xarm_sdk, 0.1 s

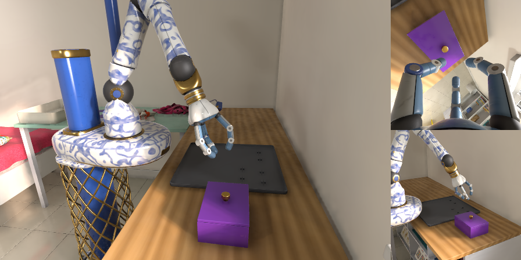R 501 -101 233, 46 -10 -88, 63 -66 40, 44, tips 0 -30 147, 26 15 146, -26 15 147. Base. Camera 727 -693 509, -42 85 -32, 90 44 -4
arm.set_servo_cartesian([501.3, -101.4, 233.0, 155.4, -14.0, 50.1])
arm.set_gripper_position(264)
arm.move_thumb(0.0, -30.2, 146.6)
arm.move_index(25.8, 15.4, 146.5)
arm.move_middle(-26.0, 15.1, 146.7)
base.move(0.0, 0.0, 0.0)

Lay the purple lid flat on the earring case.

finish()
